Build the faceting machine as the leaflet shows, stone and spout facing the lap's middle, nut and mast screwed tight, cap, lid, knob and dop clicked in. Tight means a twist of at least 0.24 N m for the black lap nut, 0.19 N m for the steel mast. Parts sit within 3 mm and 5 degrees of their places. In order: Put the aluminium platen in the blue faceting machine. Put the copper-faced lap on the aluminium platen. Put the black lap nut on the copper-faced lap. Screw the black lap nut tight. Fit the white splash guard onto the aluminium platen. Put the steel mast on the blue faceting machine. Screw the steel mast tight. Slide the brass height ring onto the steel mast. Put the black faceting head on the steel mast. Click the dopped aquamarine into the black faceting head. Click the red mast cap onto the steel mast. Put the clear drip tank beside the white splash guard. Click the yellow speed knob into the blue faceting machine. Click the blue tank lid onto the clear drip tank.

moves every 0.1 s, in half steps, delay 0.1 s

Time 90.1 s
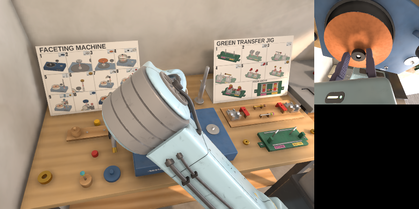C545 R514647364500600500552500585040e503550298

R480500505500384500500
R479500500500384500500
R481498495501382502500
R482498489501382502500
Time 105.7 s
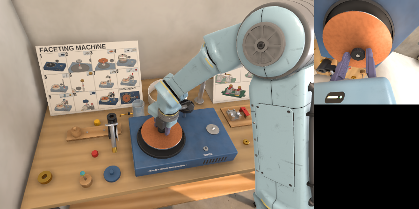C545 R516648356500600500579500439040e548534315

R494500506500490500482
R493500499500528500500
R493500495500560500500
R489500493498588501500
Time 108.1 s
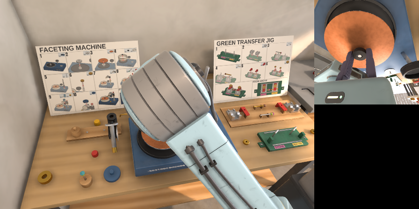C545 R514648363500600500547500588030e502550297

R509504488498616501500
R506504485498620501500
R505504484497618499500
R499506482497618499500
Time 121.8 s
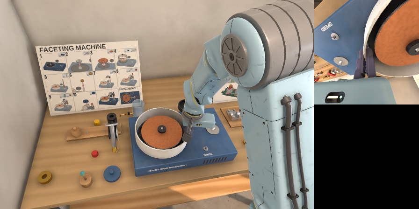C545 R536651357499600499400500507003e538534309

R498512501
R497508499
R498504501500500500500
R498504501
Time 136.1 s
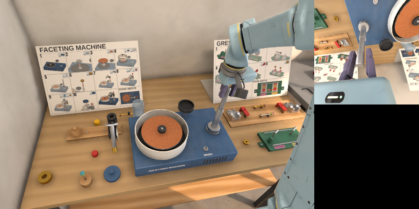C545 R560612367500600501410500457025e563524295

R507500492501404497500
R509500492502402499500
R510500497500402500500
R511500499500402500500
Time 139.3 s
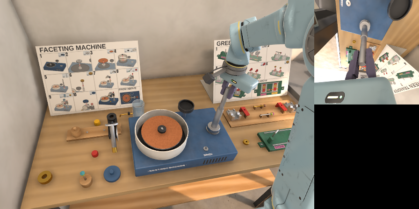C545 R563613371501600500454500589015e559525298

R503500498501608502500
R502500496501610502500
R502500496501608502500
R502502495502606503500
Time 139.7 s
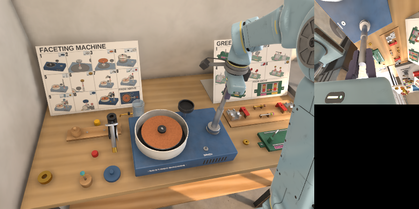C545 R564613371501600500532500595015e556525298

R502502495502610503500
R499502494501608502500e494500494
R499502494501606502500
R499502494501598502500
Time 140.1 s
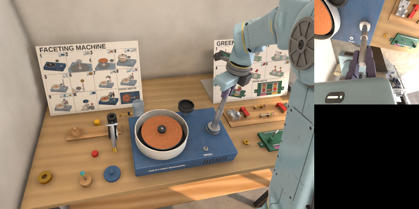C545 R565613370501600500590500543015e554525297

R497502495501582502500
R498502497503554501500
R497500499503522501500
hold
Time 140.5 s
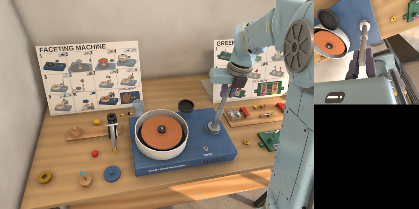C545 R565613369500600500600500493015e552526297

hold
R503500501503500501510
R505500502503496501509
R505500502501472502500
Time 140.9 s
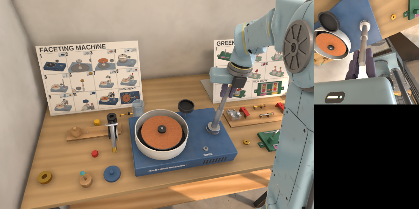C545 R566613369500600500600500493021e552526297

R503500505500444500500
R500500509502418499500
R496500509502402499500
R494500510500396500500
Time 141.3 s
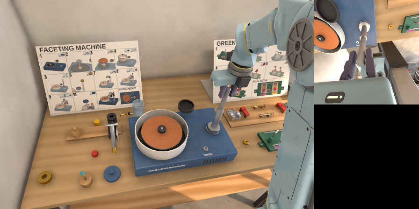C545 R566613370500600501592500539024e554525297

R492500509500392500500
R491500508500392500500
R490500503500394500500
R490500503502394499500
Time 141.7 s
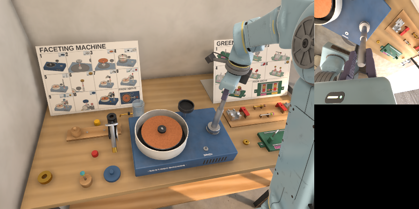C545 R564613371500600500535500594024e556526299

R489500501502394499500
R487500498499392498500
R488500495499394498500
R490500494500394500500
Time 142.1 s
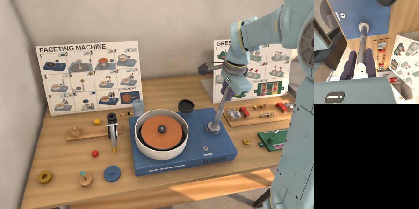C545 R562613372500600500457500590024e558525298

R493500492500394500500
R495500491502392499500
R496500489502394499500
R498500488500396500500
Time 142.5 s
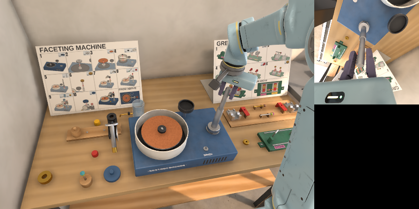C545 R560613370500600501405500532024e561524296

R499500489500398500500
R503500489502398499500
R504500491502400499500e516496491
R505500493499402498500e515498494
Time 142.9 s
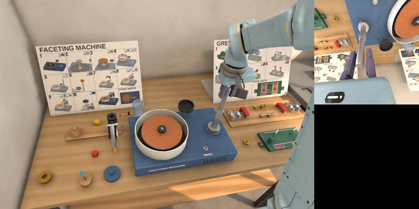C545 R560613367500600501410500457024e563524295

R508500493499402498500
R508500493500402500500
R509500495500404500500
R510500497502404499500
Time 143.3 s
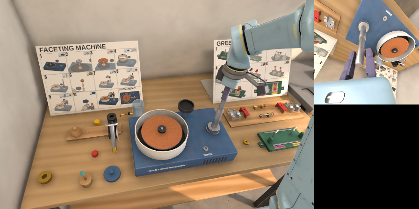C545 R562613366500600500462500407024e565524294

R511500499502404499500
R512498500500404500500
R511500503500404500500
R509500504500412500500
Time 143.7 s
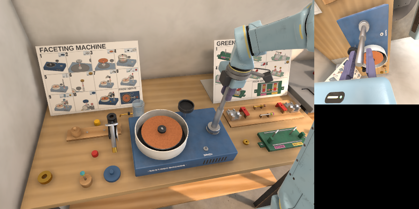C545 R564613366500600500533500406024e566523293

R507500505500426500500
R501500506500454500500
R497500506500484500484
R493500504500520500500
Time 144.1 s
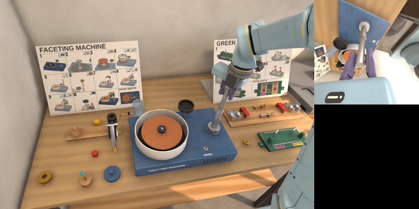C545 R565613367500600500571500430024e567524295

R493500499500552500500
R496500498500574500500
R495500496501590502500
R494500497501596502500
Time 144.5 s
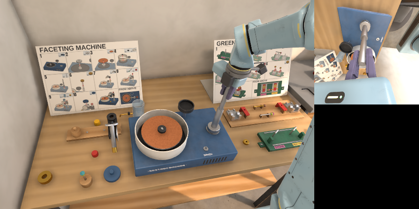C545 R564613367500600500537500407015e565524294

R495500498501598502500
R495500498501598502500
R495500498501598502500
R496500500501600502500
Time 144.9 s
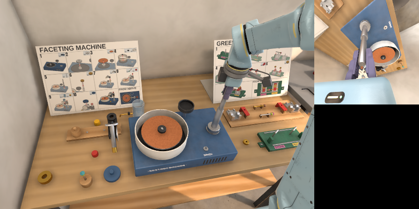C545 R562613367501600500465500406015e564524295

R496500500501600502500e501500502
R496500500501604502500
R497500502501604502500
R498500501501602502500
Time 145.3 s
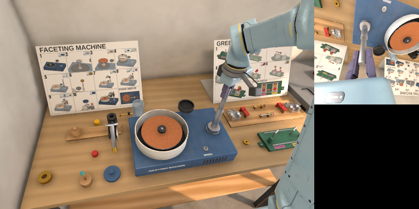C545 R561613369500600500410500456015e563524296

R498500501501604502500
R498500501501604502500
R498500501501604502500
R500500500501604502500
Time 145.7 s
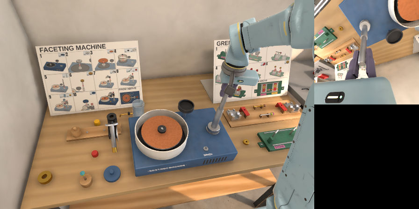C545 R562613370500600500405500531015e561525297

R500500500499602503500
R502500499499608503500
R502500499499608503500
R502500499499608503500
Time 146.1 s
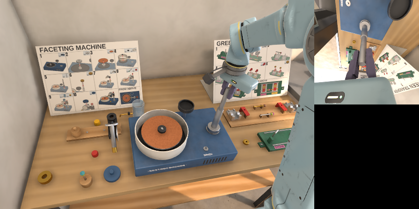C545 R563613371501600500454500589015e558525298

R501500497501606502500e497500499
R502500496501608502500
R502500496502608503500
R502500495502606503500
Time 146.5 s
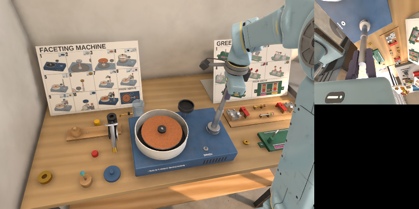C545 R564613371501600500532500595015e557525298

R500502496502606503500
R499502494501608502500
R499502494501610502500
R499502494501596502500
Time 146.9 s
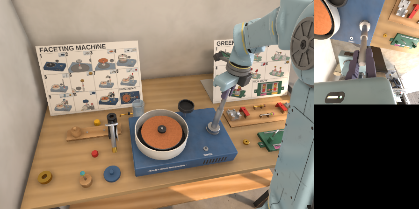C545 R565613369501600500591500542015e553526297

R497502495501580502500
R496502498503554501500
hold
hold
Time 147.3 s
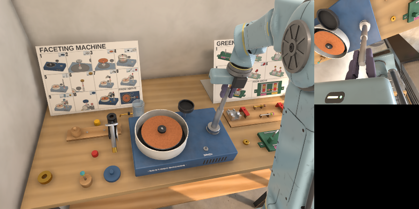C545 R565613368500600500600500493015e551526297

R498502501503500501510
R503502501503500501509
R505500502503496501500
R505500502501472502500
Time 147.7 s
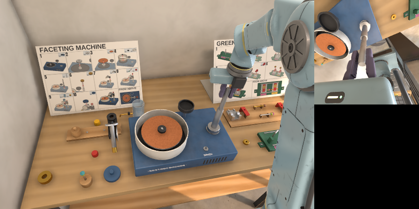C545 R566613369500600500600500493024e552526297

R503500505500444500500
R499500510502418499500
R495500512502400499500
R494500510500396500500
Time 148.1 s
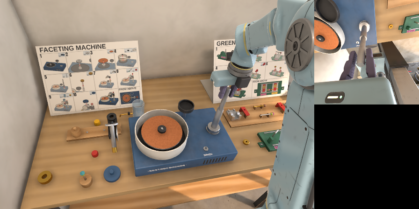C545 R566613370500600501592500539024e554526298

R493500508500394500500
R491500505500392500500
R490498503500394500500e517498502
R489500504502392499500e517498502
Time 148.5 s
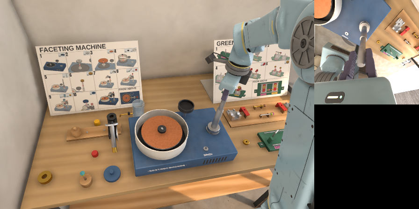C545 R564613371500600500536500593024e557526299

R489500501502392499500e513498499
R489500497499394498500
R490500494499394498500
R490500494500394500500
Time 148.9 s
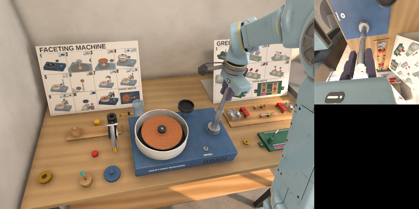C545 R562613371500600500457500590024e559525298

R492500493502394499500
R495500491502394499500
R496500489500396500500
R499500489500398500500
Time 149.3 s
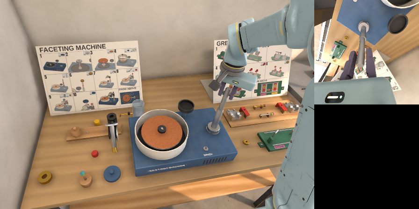C545 R560613370500600501405500532024e561524297

R499500489502398499500
R503500489502398499500
R504500491499400498500
R507500492499402498500
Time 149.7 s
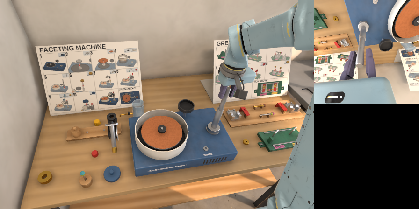C545 R560613367500600501410500457024e563524295

R507500492502402499500
R509500492502402499500
R509500495500402500500
R510500497500404500500
